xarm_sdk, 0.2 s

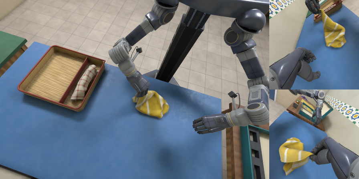R 507 -176 211, 4 13 -99, 34 93 13, 0, tips 16 37 125, 21 51 126, 5 46 125, -13 47 122, -27 49 109. L 549 170 161, 1 -1 -100, -43 90 -1, 44, tips 15 -17 124, 21 -76 126, 4 -76 125, -12 -77 122, -27 -79 109. Base. Camera 815 -169 817, -45 -7 -89, -32 94 9
right.set_servo_cartesian([507.3, -176.2, 211.2, 172.3, -0.1, 160.2])
right.set_gripper_position(0)
right.move_thumb(16.4, 37.4, 125.3)
right.move_index(20.6, 50.7, 125.7)
right.move_middle(4.5, 45.9, 125.1)
right.move_ring(-12.5, 46.9, 121.9)
right.move_little(-27.2, 48.8, 109.4)
left.set_servo_cartesian([549.0, 170.1, 161.2, -179.5, 0.1, -154.6])
left.set_gripper_position(393)
left.move_thumb(14.8, -16.7, 124.3)
left.move_index(20.9, -76.0, 125.8)
left.move_middle(3.7, -76.2, 125.3)
left.move_ring(-12.5, -76.6, 121.8)
left.move_little(-27.5, -79.0, 109.0)
base.move(0.0, 0.0, 0.0)

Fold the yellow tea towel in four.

right.set_servo_cartesian([507.8, -206.7, 174.5, 174.9, 0.1, 160.2])
right.move_thumb(17.0, 56.2, 118.6)
right.move_index(19.7, 39.7, 121.8)
right.move_middle(4.3, 43.2, 123.4)
right.move_ring(-12.5, 47.4, 121.5)
right.move_little(-27.1, 49.1, 109.4)
left.set_servo_cartesian([548.9, 170.0, 161.3, -179.5, 0.1, -154.6])
left.move_thumb(14.8, -16.5, 124.3)
left.move_index(21.0, -76.2, 125.8)
left.move_middle(3.7, -76.3, 125.2)
left.move_ring(-12.5, -75.9, 122.0)
left.move_little(-27.9, -78.8, 108.9)
base.move(0.0, -0.2, 0.0)
